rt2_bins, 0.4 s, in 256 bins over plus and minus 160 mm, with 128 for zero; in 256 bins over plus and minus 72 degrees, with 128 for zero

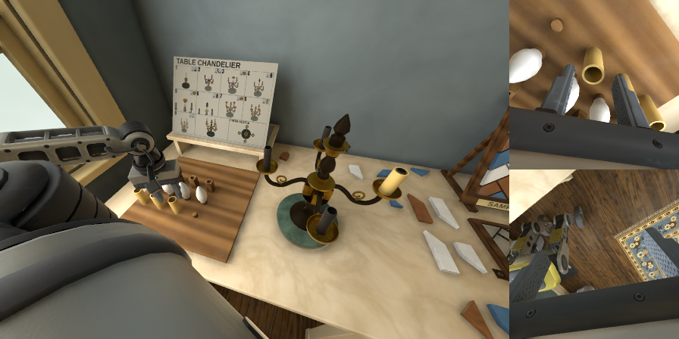R 250 -390 441, 0 0 -100, 0 -100 0, 110. L 208 446 94, 0 1 -100, -76 64 0, 44. Base. Head 36 44. Camera 106 49 510, 58 43 -69, 59 -80 0

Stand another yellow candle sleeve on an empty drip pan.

0 128 128 128 128 128 128 0 129 128 95 128 128 128 153 128 128 128 128 128
